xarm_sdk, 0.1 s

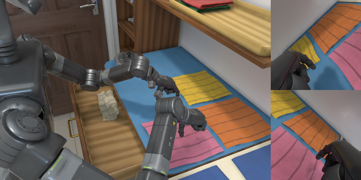R 567 -126 831, 11 2 -99, 99 13 11, 49, tips 15 3 125, 15 90 126, 7 44 74, -10 40 66, -21 40 59. L 568 77 830, 11 -2 -99, -98 13 -11, 49, tips 15 -3 124, 15 -90 125, 6 -44 74, -10 -40 66, -21 -39 60. Base. Camera 189 -597 1470, 25 75 -61, 94 -33 -3
right.set_servo_cartesian([567.1, -126.1, 830.7, 173.4, 0.0, 97.3])
right.set_gripper_position(434)
right.move_thumb(14.8, 3.0, 124.8)
right.move_index(15.1, 90.4, 125.9)
right.move_middle(6.7, 43.7, 73.7)
right.move_ring(-9.9, 40.1, 65.8)
right.move_little(-21.1, 39.5, 59.2)
left.set_servo_cartesian([567.7, 77.4, 830.4, -173.6, 0.0, -97.8])
left.set_gripper_position(433)
left.move_thumb(15.4, -3.1, 124.2)
left.move_index(15.0, -90.5, 125.2)
left.move_middle(6.3, -43.6, 74.4)
left.move_ring(-10.0, -40.2, 65.8)
left.move_little(-20.7, -39.0, 59.7)
base.move(0.0, 0.0, 0.0)

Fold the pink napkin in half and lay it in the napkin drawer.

right.set_servo_cartesian([550.6, -159.2, 833.4, 175.9, 0.0, 97.3])
right.set_gripper_position(435)
right.move_thumb(14.7, 3.2, 124.8)
right.move_index(15.1, 90.5, 125.9)
right.move_middle(6.7, 43.7, 73.8)
right.move_ring(-10.0, 39.6, 65.9)
right.move_little(-20.8, 39.5, 59.3)
left.set_servo_cartesian([551.2, 44.7, 834.1, -176.0, 0.0, -97.8])
left.set_gripper_position(438)
left.move_thumb(15.5, -3.1, 124.2)
left.move_middle(5.5, -43.5, 74.2)
left.move_ring(-10.0, -40.2, 65.5)
left.move_little(-21.2, -39.2, 59.5)
base.move(-0.1, 0.2, 0.0)
